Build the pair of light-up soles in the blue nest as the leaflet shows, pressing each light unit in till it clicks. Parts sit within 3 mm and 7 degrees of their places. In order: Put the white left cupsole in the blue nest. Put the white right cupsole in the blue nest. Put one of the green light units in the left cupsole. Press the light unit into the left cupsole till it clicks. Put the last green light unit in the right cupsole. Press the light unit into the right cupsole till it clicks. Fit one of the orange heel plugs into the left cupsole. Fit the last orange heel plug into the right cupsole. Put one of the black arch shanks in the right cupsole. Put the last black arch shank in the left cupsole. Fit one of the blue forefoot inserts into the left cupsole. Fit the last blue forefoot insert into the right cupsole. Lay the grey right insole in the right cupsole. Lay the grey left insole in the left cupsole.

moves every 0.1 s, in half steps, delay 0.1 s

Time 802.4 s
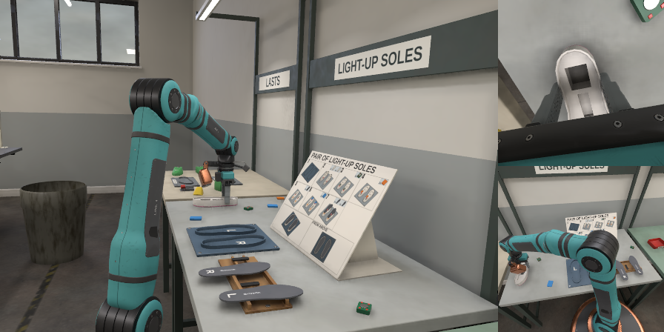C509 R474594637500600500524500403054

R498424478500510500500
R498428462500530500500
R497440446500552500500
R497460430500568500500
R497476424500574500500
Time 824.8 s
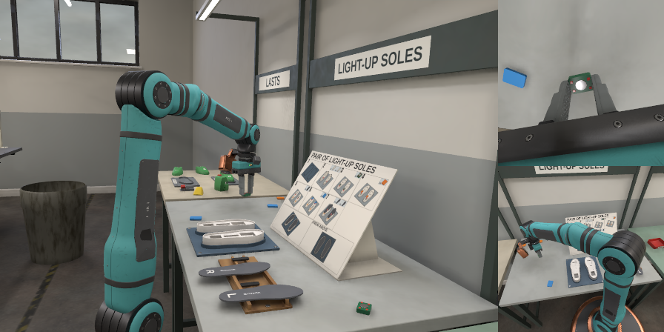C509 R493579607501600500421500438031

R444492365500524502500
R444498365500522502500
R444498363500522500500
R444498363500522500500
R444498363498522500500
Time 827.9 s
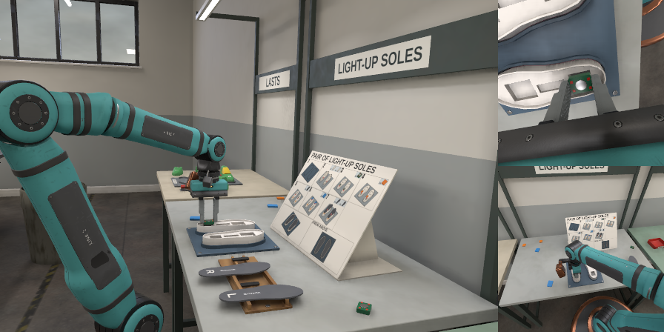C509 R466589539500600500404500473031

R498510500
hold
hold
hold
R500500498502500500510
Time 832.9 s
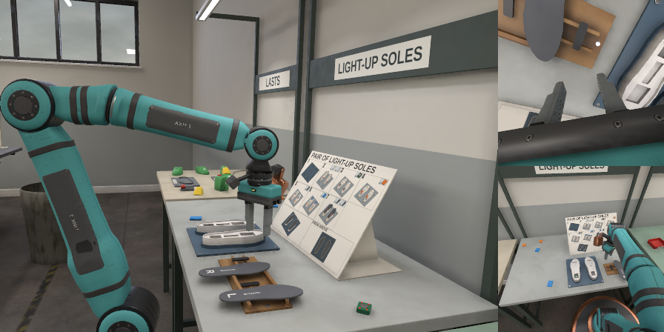C509 R507579482500600501431499572047

R586500379498564500500
R588500381498564498500
R588500381498564498500
R590500383498564500500
R593500385498564500500
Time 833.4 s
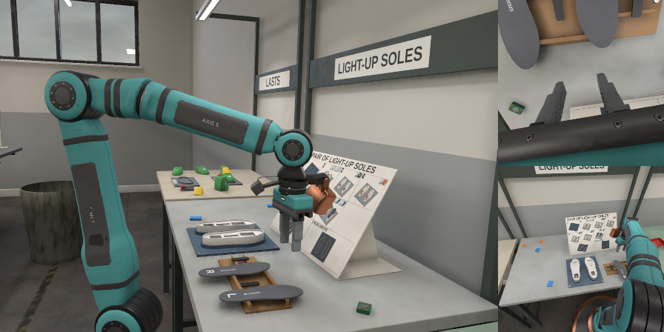C509 R525579457500600501470499595047

R597500389498564500500
R601500393498564500500
R603508397498564500500
R603520403498564500500
R589542417498560498500
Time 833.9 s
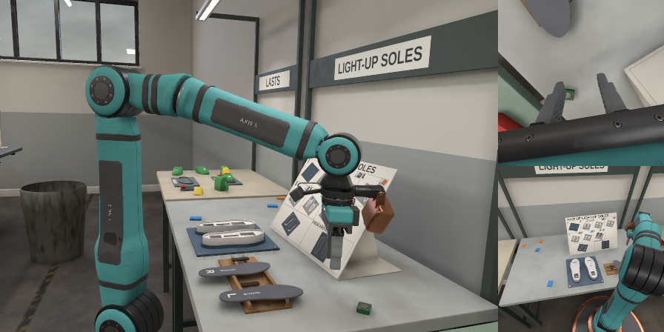C509 R546580435499600501516499599047

R569562437498556498500
R544566461498540498500
R522558482498524500500
R508538492
R500518498
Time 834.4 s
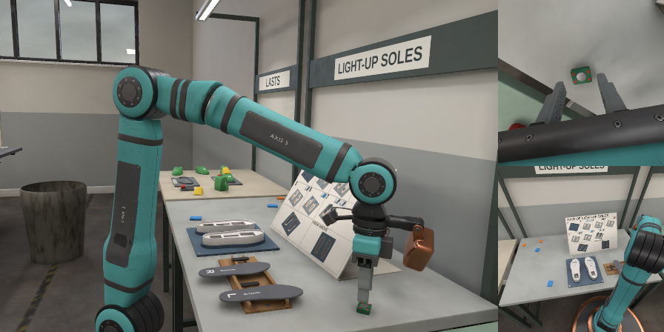C509 R556592427499600500542500591047

hold
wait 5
R496496502
hold
hold
R498498500
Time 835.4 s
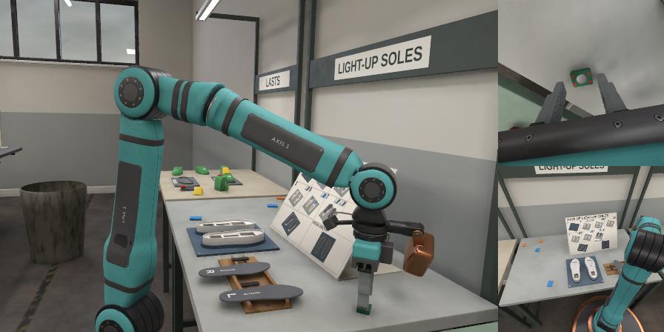C509 R556593427500600500542500591047

hold
hold
R498508500500502498500
R498518502500506498500
R498524502
R498522502
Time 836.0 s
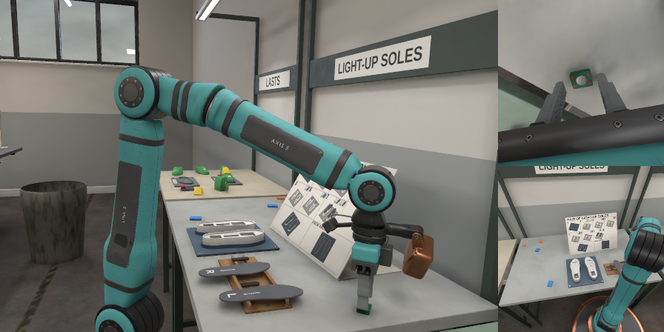C509 R556595427500600500544500590047

hold
hold
hold
R496498500500500500481
hold
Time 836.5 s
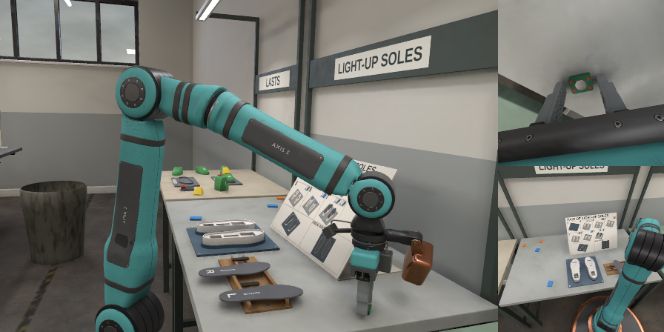C509 R556597427500600500544500590036

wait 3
R498498500500500500495
hold
hold
R498480500
R498458500500498500500
R492428504500486500500
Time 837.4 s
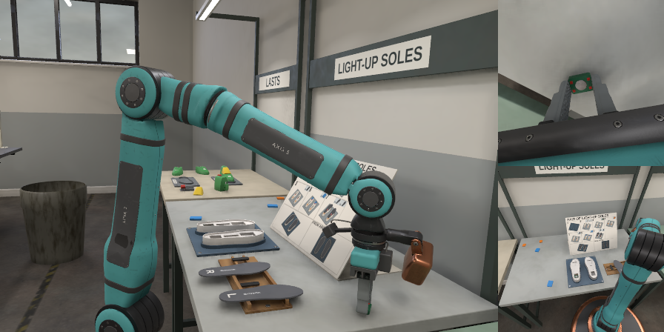C509 R556595427500600500544500590031

R482408514500470500500
R454412537500450500500
R427428559500436500500
R403456579500428500500
R393476587500424500500
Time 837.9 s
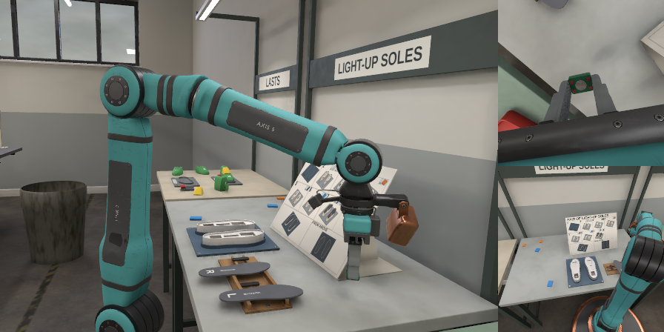C509 R546580435500600500511500599031

R391492591500424500500
R391498591500424500500
R391500593502424500500
R393498595502424502500
R393498597502424502500
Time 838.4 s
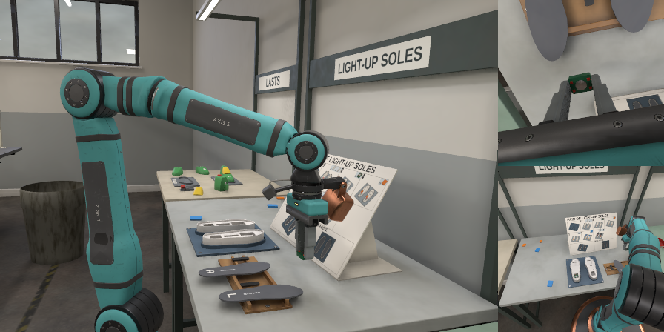C509 R524579454501600499457501590031

R395498599502424502500
R397500601502424500500
R401500601502424500500
R403500603502424500500
R405498605502426502500
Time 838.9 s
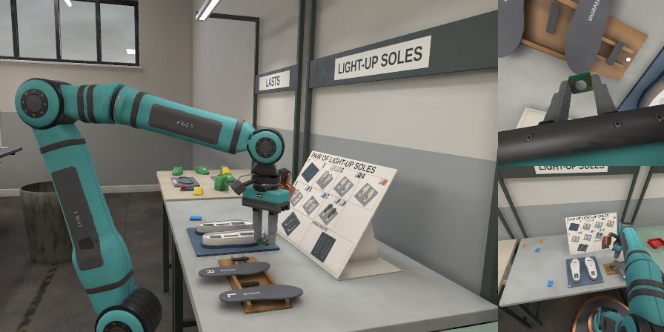C509 R503579475501600499416501554031

R409498607502426502500
R411498607502428502500
R417500603502430500500
R421502597502432500500
R427506591502436502500
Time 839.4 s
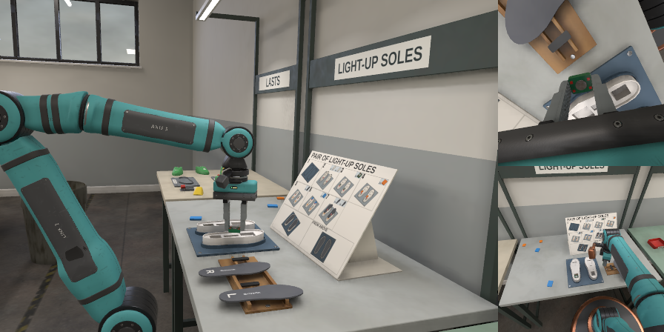C509 R484579497501600499400501505031

R431512587502440502500
R443520575502452502500
R459526555502468502500
R476524532
hold
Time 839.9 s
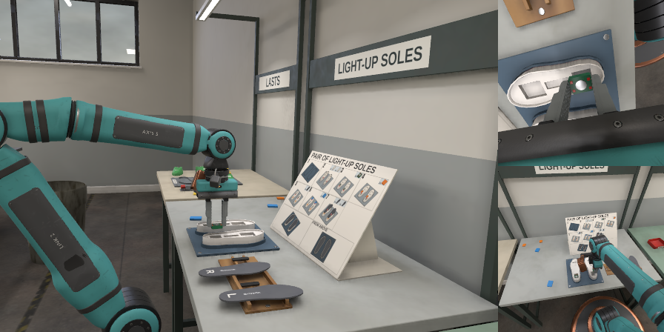C509 R473583511500600500404500473031

hold
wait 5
R502500500
hold
hold
hold
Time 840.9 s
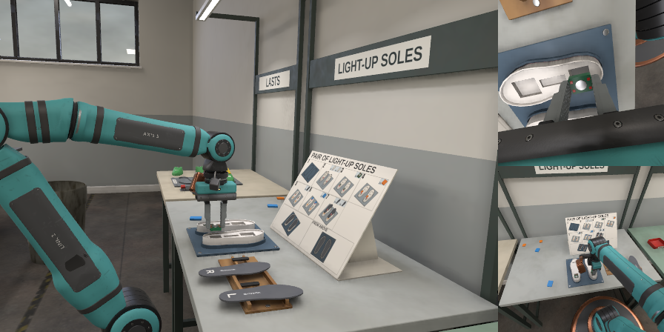C509 R473584511500600500404500473031

hold
R502510498
R502522498
R502530498
R500530500
R500524500
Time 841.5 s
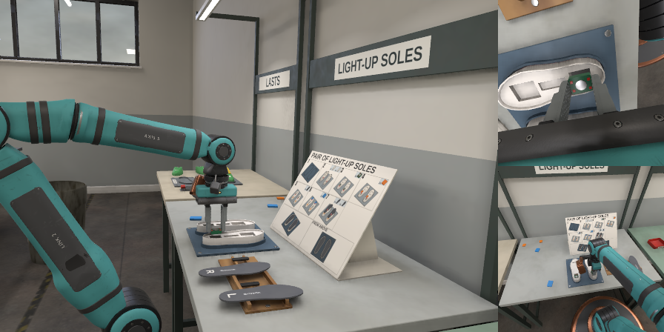C509 R474587511500600500404500473031

R500518500
R500510500
hold
hold
hold
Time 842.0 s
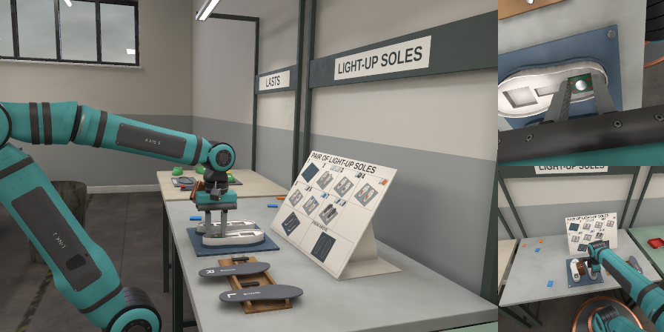C509 R474591511500600500404500473031

R500498500500500500510
R500498500500500500506
hold
hold
hold
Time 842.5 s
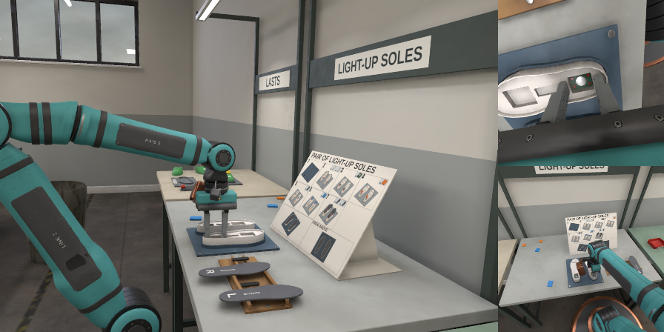C509 R474591511500600500404500473037

hold
R500500500500500500463
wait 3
R500500498
R500504498
R500510500
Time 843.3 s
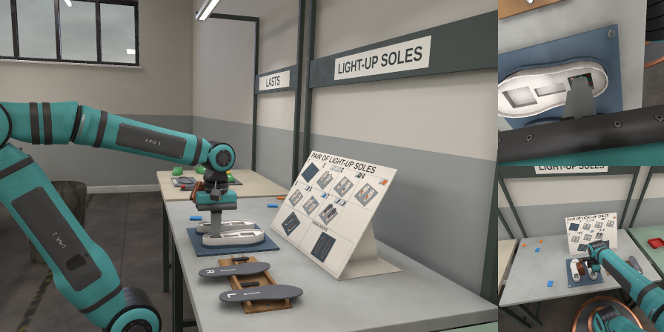C509 R474591511500600500404500473000

R500516500
R500518500
R500520500
R500522500
R500528500
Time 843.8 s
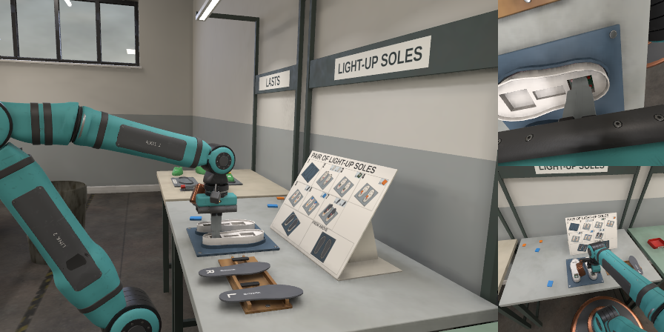C509 R474593511500600500404500473000

R500530500
R500532498
R500534498
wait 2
R500516500
R500498500
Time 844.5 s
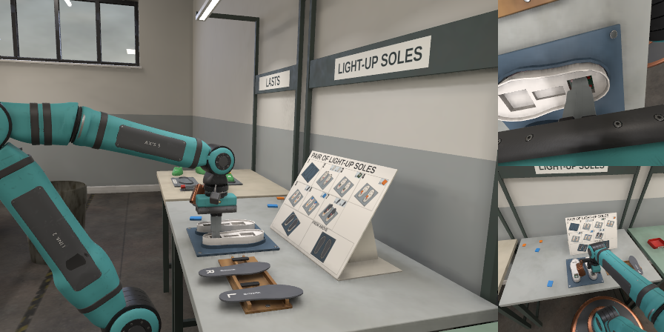C509 R474593511500600500404500473000

R500480500
R500462502
R508438514
R520426534
R541436563500498500500
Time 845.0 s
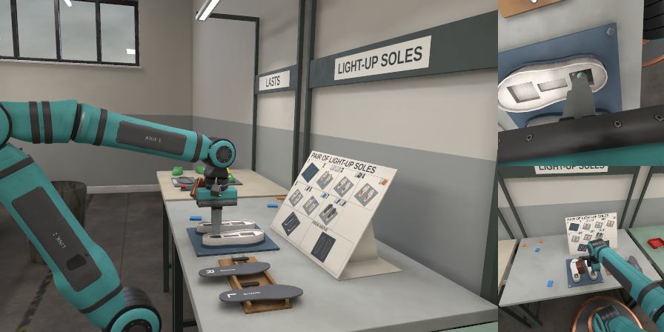C509 R475585513500600500404500473000

R557454589500498500540
R569476607500498500540
R574488615500498500533
R574496617
R572500617502498500500
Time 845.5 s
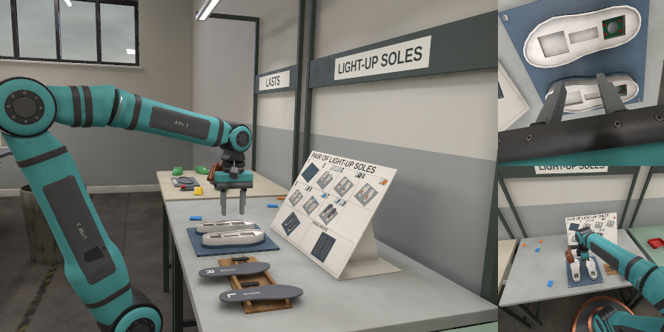C509 R488579534500600499404500472046

R572500617
R572500617502498500500
R572498617
R572498615
R572498615
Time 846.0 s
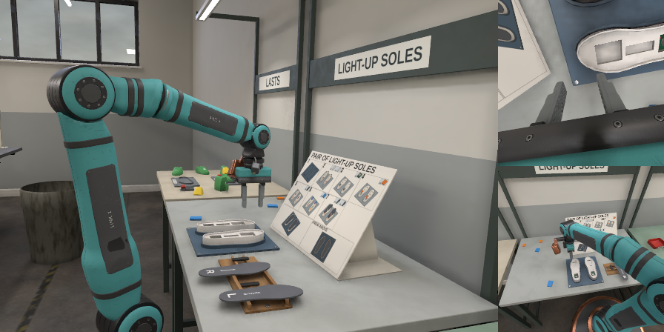C509 R503579559500600500404500471046

R572498615502498500500
R572500615
R572500615
R572498615500498498500
R572498615
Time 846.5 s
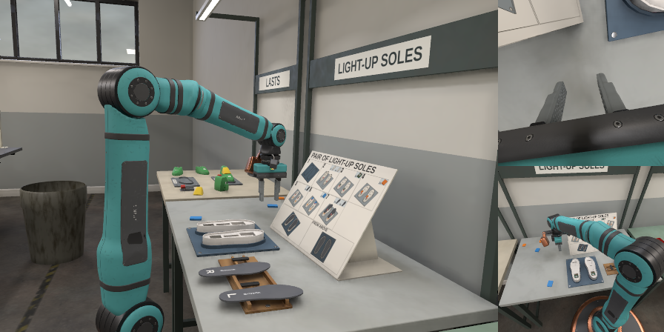C509 R518579583499600500405499470046

R572498615
R572498615502498500500
R572498615
R572498615502498500500
R574500615
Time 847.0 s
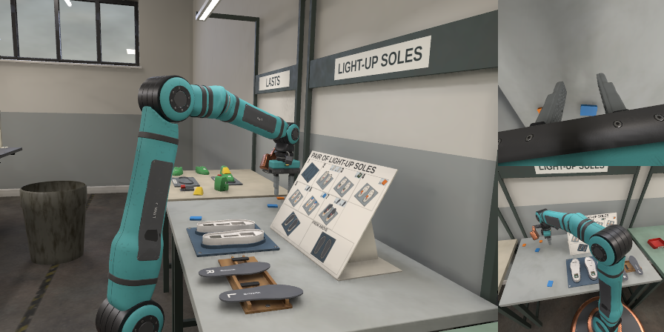C509 R533579608500600500405499468046

R573504613500498498500
R571516611
R565532605
R553552587502498500500
R539564563
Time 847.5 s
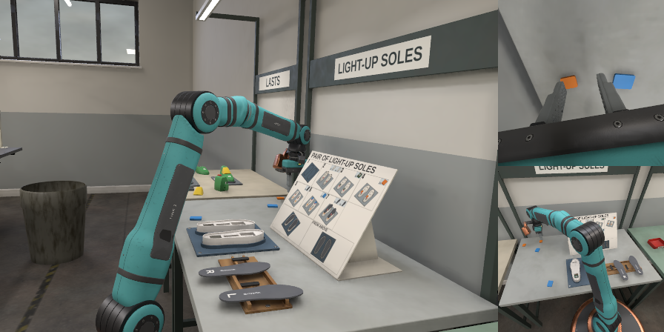C509 R548584631500600499405500468046

R522560536
R510548516
R502528502
hold
hold
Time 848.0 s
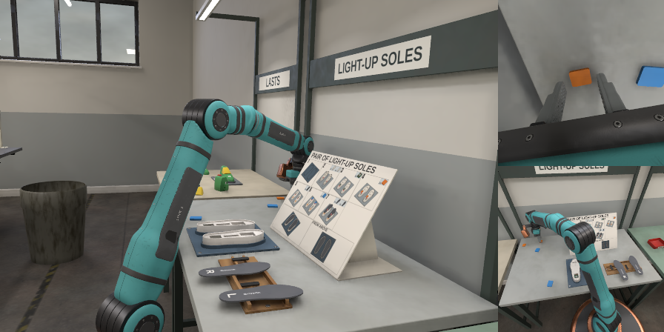C509 R551594636500600500406500467046

R500498498
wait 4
R498494496
hold
hold
hold
R500498498
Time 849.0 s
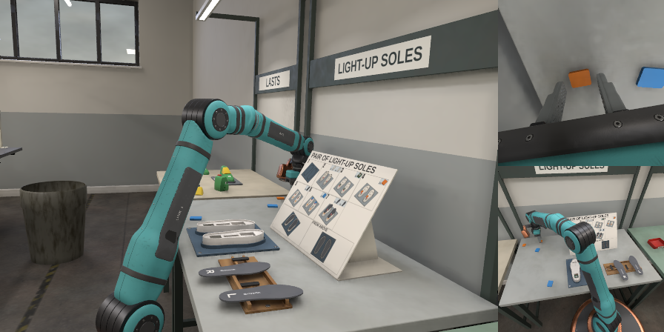C509 R551593636500600500406500467046

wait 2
R500508498500502500500
R502518498500504500500
R502522498
R502520500
hold
R498504498
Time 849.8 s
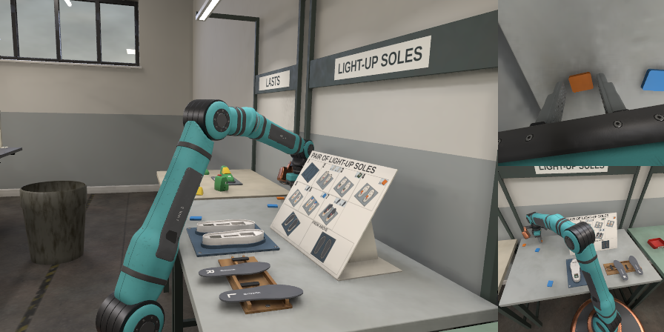C509 R551597636500600500405500469046

hold
R498496496500500500482
R500496498
hold
hold
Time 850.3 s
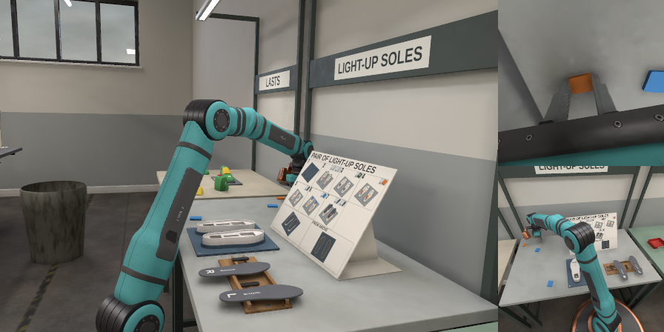C509 R551598636500600500405500469031

hold
R498498498500500500495
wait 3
R500480498
R500460496
R496428494
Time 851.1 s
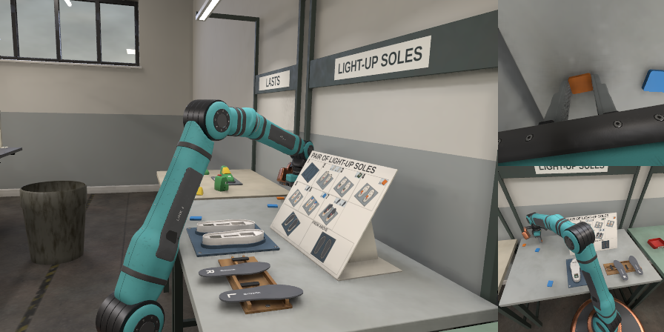C509 R551596636500600500405500469031

R488408484
R465408460
R441424433
R421450409500502500500
R411474397
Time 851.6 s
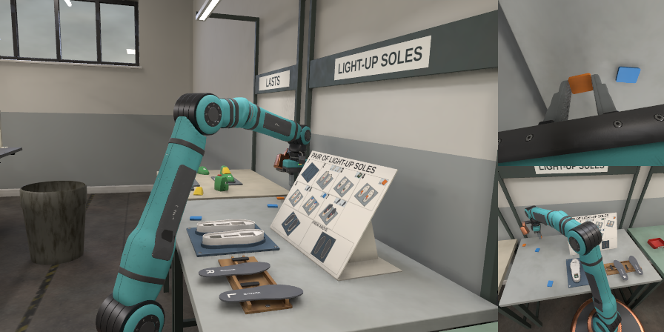C509 R543580627500600500405500469031

R407490393500502500500
R407496393
R405498393
R405498393500502500500
R405498393
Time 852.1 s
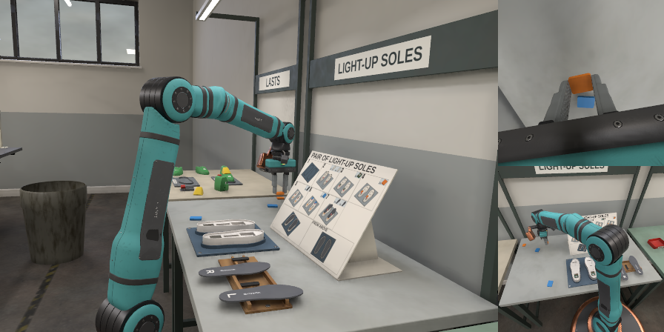C509 R524579605500600500405501470031

R405496393
R407496393
R407498393
R407498393500502502500
R405498393
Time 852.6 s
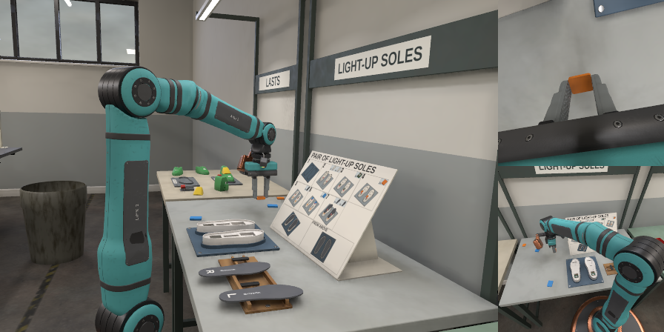C509 R504579583501600500404501470031

R405496393
R405496393
R405498393
R405498393498502500500
R407500393
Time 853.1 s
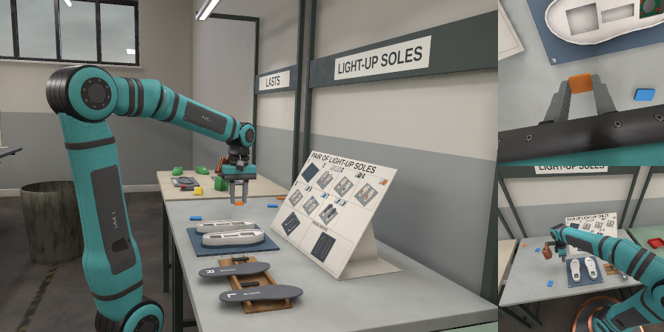C509 R484579561500600501404500471031

R407502395
R415510405
R425516417
R447522439
R465524460
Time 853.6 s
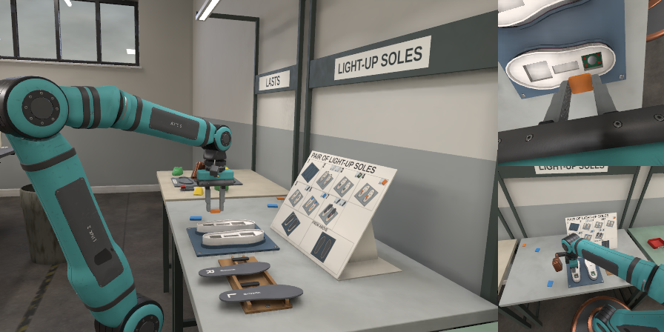C509 R468581541500600500404500472031

R484518480500502500500
hold
hold
R498498500
hold
hold
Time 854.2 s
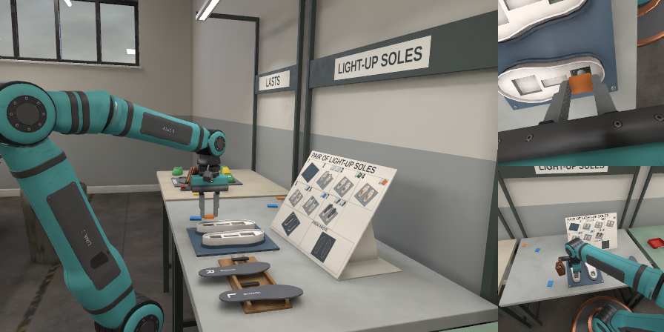C509 R466584539500600500404500473031

hold
hold
R500500502
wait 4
R498510498
R498520498
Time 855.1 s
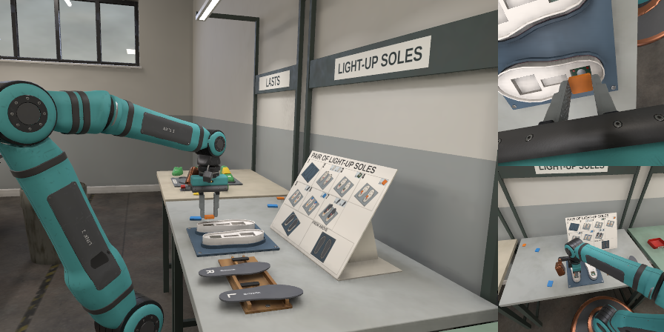C509 R466584539500600500404500473031

R498530498
R498530498
R500524498
R500518500
hold
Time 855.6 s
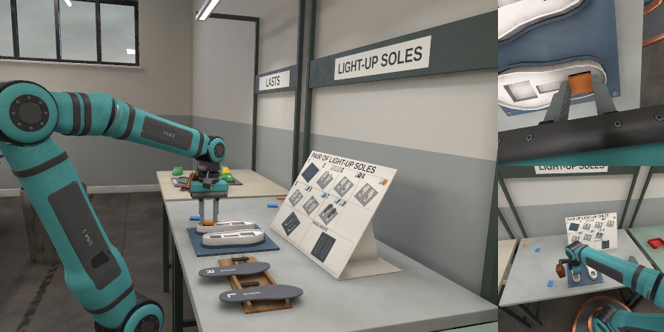C509 R466590539500600500404500473031

hold
hold
R498500500500500500510
R498500500500500500506
hold
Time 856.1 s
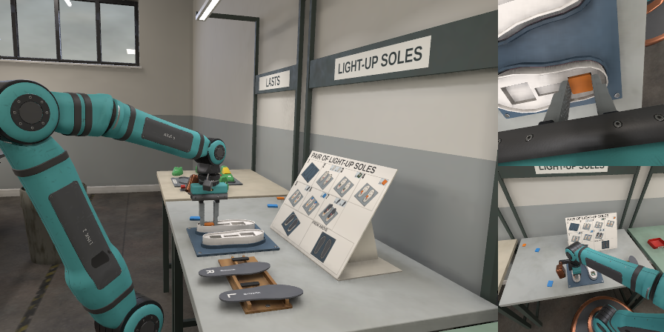C509 R466591539500600500404500473041

hold
R500498498
R500490498
R500484498
R498484500
R498490500
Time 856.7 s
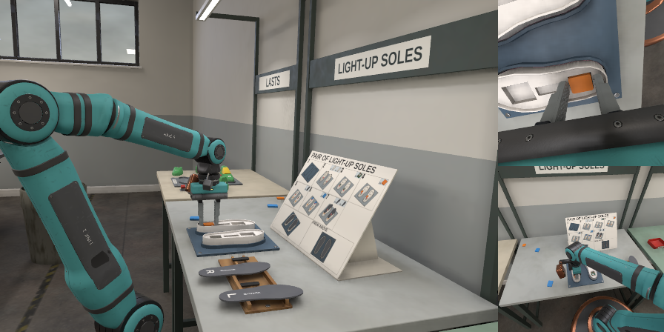C509 R466589539500600500404500473037

hold
hold
R500498500500500500463
hold
hold
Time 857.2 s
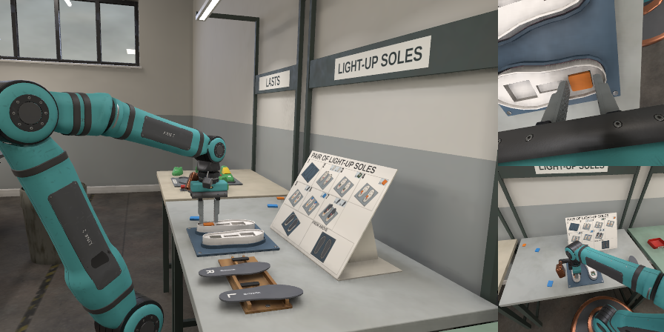C509 R466589539500600500404500473014

hold
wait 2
R500502498
R500508498
R498514500
R498518500
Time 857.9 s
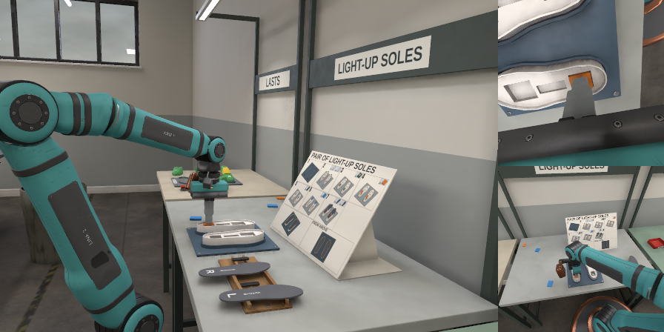C509 R466589539500600500404500473000

R498518500
R498522500
R500524500
R500524500
R500526500
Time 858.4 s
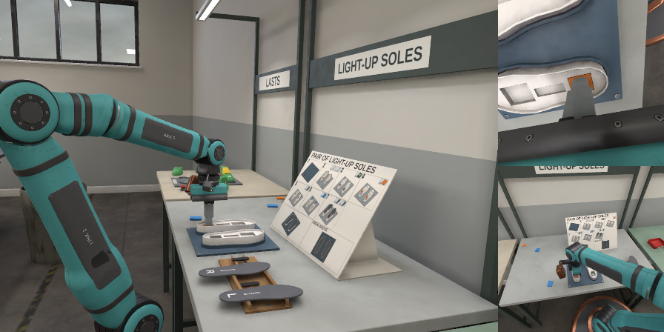C509 R466591539500600500404500473000

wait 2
R500512498
R500496498
R500478498
R502460504
R512440524
R525434552
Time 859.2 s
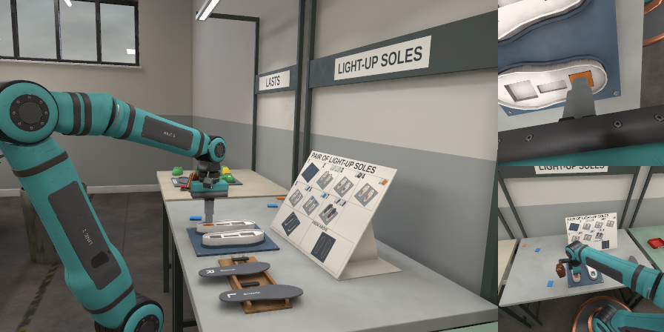C509 R466586540500600500404500473000

R543446583500502500500
R557466607500502502540
R566486623500504500540
R570496629500502500540
R568498629500502500523
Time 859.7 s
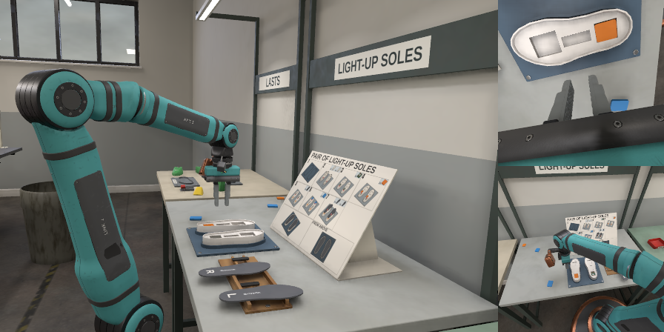C509 R477579561500600499403500474042

R568498627502502500500
R566498627502504500500
R568498625
R568498627
R568498627502502498500
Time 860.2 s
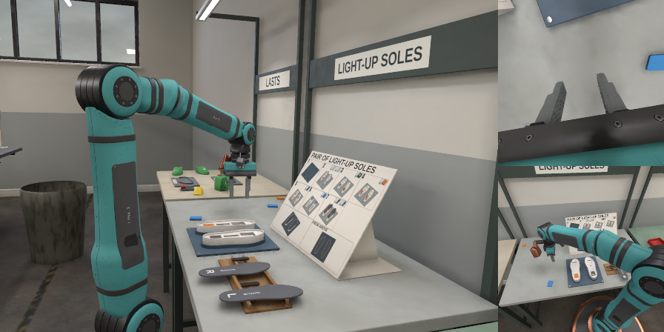C509 R492579588499600500403499476046

R568498627502504498500
R568500627
R568500627
R568498627500502500500
R568498625500504500500
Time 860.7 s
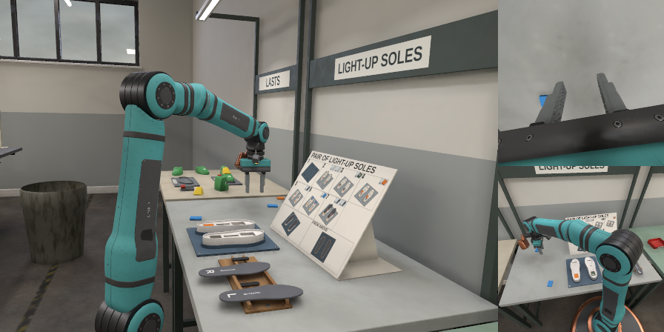C509 R506579616500600500402500478046

R568498625
R570498625
R568498625502502500500
R568498625502504500500
R568502625
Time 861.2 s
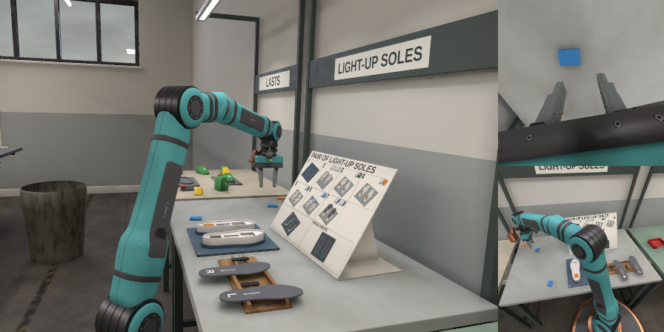C509 R520579643500600500402499481046

R568512625
R566528619502502498500
R553550599
R541564573
R523564542500502500500
